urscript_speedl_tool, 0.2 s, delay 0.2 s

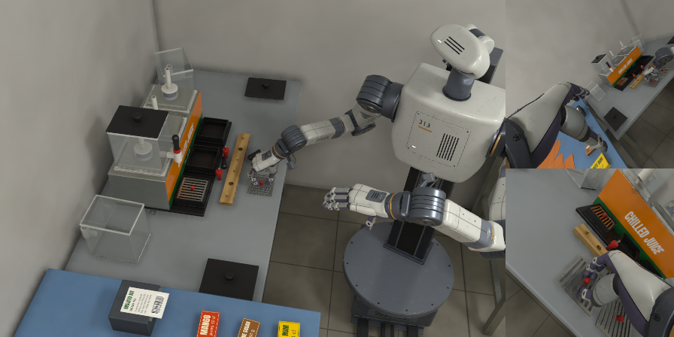R 45 1508 1354, 0 100 1, -100 0 -8, 23, tips 15 28 124, 24 66 125, 6 67 125, -10 40 66, -21 39 59. L 244 1069 859, -31 93 19, 80 36 -48, 96, tips 15 12 123, 21 -106 124, 4 -106 125, -13 -107 122, -28 -104 102. Base. Camera 1527, 0 73 68, 100 -1 0

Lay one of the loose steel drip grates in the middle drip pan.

speedl(in_tool([0.003, 0.011, 0.000, 0.00, 0.00, 0.00]), a=5) # right
rq_move(191) # right
set_thumb([0.000, 0.000, 0.000]) # right
set_index([0.000, 0.000, 0.000]) # right
set_middle([0.000, 0.000, 0.000]) # right
set_ring([0.000, 0.000, 0.000]) # right
set_little([0.000, 0.000, 0.000]) # right
speedl(in_tool([0.000, 0.000, 0.000, 0.00, 0.00, 0.00]), a=5) # left
rq_move(0) # left
set_thumb([0.000, 0.000, 0.000]) # left
set_index([0.000, 0.000, 0.000]) # left
set_middle([0.000, 0.000, 0.000]) # left
set_ring([0.000, 0.000, 0.000]) # left
set_little([0.000, 0.000, 0.000]) # left
set_base([0.000, 0.000, 0.00])
